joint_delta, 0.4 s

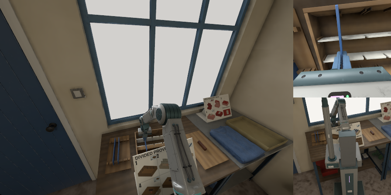R joints -5 51 15 89 -17 42 18, 616 143 892, 0 0 -100, 14 -99 0, 5. Torso joints 592. Base. Camera 15 147 1632, 88 -3 -47, -3 -100 0

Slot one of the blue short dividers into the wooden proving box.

R494534490494494470504496 B500500500
